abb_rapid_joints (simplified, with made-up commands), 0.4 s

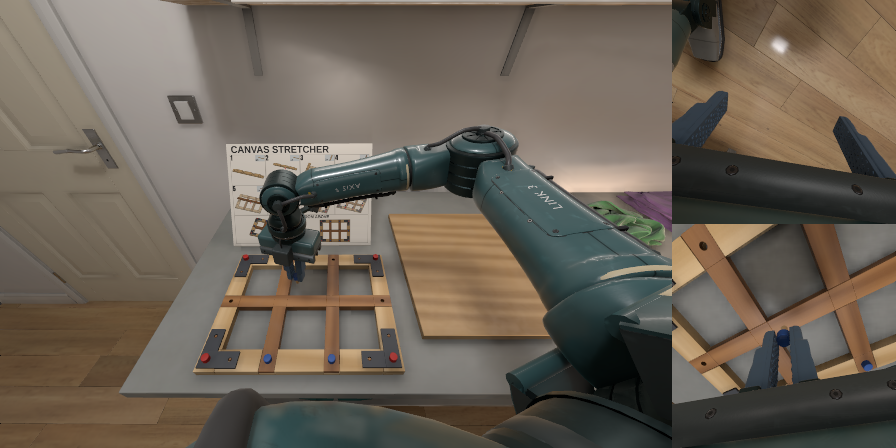R joints 94 23 -103 96 -87 79 107, 451 -60 928, -1 0 -100, -57 -82 1, 13. L joints -15 31 -54 41 -146 8 -154, 21 369 402, 1 -1 -100, -1 100 -1, 110. Torso joints 403. Base. Head -20 39. Camera 110 -29 1342, 73 -27 -63, -34 -94 0
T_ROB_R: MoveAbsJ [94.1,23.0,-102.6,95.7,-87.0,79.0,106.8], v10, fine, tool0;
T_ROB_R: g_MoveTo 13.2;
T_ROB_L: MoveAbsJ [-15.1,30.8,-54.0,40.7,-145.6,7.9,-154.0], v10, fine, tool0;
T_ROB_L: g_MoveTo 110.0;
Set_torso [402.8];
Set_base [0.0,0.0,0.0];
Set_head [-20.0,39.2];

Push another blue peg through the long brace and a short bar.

T_ROB_R: MoveAbsJ [91.7,4.4,-100.6,75.7,-85.6,80.4,105.6], v300, fine, tool0;
T_ROB_R: g_MoveTo 0.2;
T_ROB_L: MoveAbsJ [-15.0,30.7,-54.1,40.7,-145.6,7.9,-154.0], v10, fine, tool0;
Set_head [-19.9,39.3];
